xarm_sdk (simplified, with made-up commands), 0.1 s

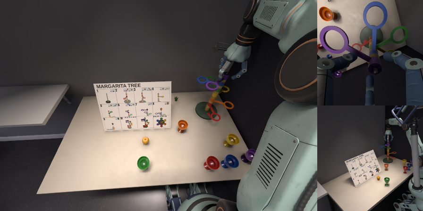R 499 -156 322, 0 -1 -100, 55 -84 1, 60, tips 0 -38 147, 33 19 147, -33 19 146. Base. Camera 56 205 666, 62 -4 -79, -6 -100 0
arm.set_servo_cartesian([499.0, -155.8, 322.4, 179.6, 0.0, 33.1])
arm.set_gripper_position(358)
arm.move_thumb(0.0, -37.6, 146.9)
arm.move_index(33.1, 19.1, 146.6)
arm.move_middle(-32.8, 19.0, 146.5)
base.move(0.0, 0.0, 0.0)

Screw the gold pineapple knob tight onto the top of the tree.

arm.set_servo_cartesian([497.2, -152.6, 324.9, 179.6, 0.0, 33.1])
arm.set_gripper_position(354)
arm.move_thumb(0.0, -37.7, 146.9)
arm.move_index(32.7, 19.0, 146.6)
arm.move_middle(-32.2, 18.4, 147.0)
base.move(-0.1, 0.0, 0.0)
